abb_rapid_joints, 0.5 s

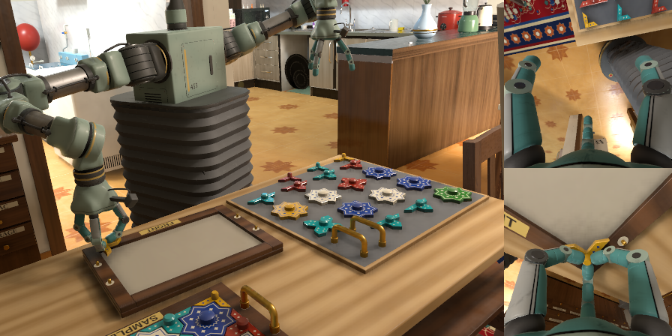R joints 106 103 -118 106 -125 94 -98, 262 -586 37, -1 1 -100, -28 -96 0, 9, tips 0 -14 131, 11 7 131, -9 5 131. L joints 118 50 -95 112 -109 122 -69, 420 243 299, 0 0 -100, 0 -100 0, 142, tips 0 82 147, 71 -41 147, -71 -41 147. Torso joints 339. Base. Camera 1006 -1123 507, -51 79 -34, 85 53 -6
T_ROB_R: MoveAbsJ [105.9,103.5,-118.4,106.3,-125.3,94.3,-97.8], vmax, fine, tool0;
T_ROB_R: g_MoveTo 8.7;
T_ROB_R: Set_thumb [0.0,-14.0,131.0];
T_ROB_R: Set_index [10.8,6.7,131.1];
T_ROB_R: Set_middle [-9.0,5.1,130.5];
T_ROB_L: MoveAbsJ [118.4,49.7,-95.1,112.0,-108.7,121.8,-68.5], vmax, fine, tool0;
T_ROB_L: g_MoveTo 142.1;
T_ROB_L: Set_thumb [0.0,82.0,146.6];
T_ROB_L: Set_index [71.1,-41.0,146.5];
T_ROB_L: Set_middle [-71.1,-41.0,146.5];
Set_torso [339.4];
Set_base [0.0,0.0,0.0];

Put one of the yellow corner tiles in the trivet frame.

T_ROB_R: MoveAbsJ [108.1,104.3,-122.1,105.9,-125.7,92.4,-97.8], vmax, fine, tool0;
T_ROB_R: g_MoveTo 9.0;
T_ROB_R: Set_thumb [0.0,-15.4,131.2];
T_ROB_R: Set_index [11.6,7.3,131.3];
T_ROB_R: Set_middle [-9.3,5.5,130.7];
